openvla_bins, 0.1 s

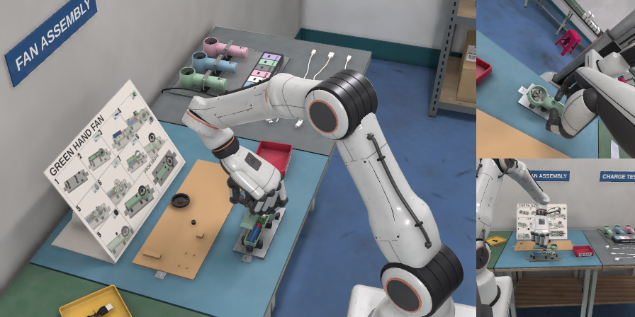R 43 126 1640, -6 77 64, 94 26 -22, 12, tips 25 42 155, 25 87 157, 9 64 89, -15 61 79, -31 59 72. Base. Camera 2018, -2 -77 -64

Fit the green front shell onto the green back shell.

130 133 128 128 132 126 0 128 128 128 128 128 128 128 128 128 128 128 128 128 128 128 128 128 128
